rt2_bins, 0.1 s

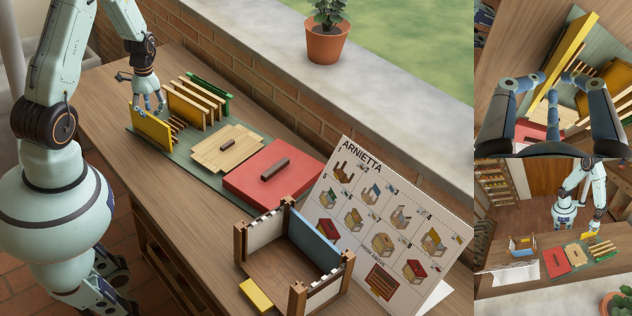R 290 290 137, -1 0 -100, 90 43 -1, 30, tips 0 -23 147, 20 12 147, -20 12 146. Base. Camera 81 -1082 1131, 27 70 -66, 93 -36 0

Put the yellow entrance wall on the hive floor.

0 128 128 125 128 128 128 201 128 128 128 128 128 128 128 128 128 128 128 128
